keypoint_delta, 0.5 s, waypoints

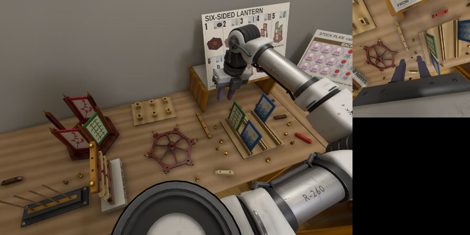R 184 447 448, 0 100 0, 98 0 21, 30. Base. Head 0 52. Camera 680, 0 79 62, 100 0 0

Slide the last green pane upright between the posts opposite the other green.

R586534513502499494499499504 B500500500 E500499
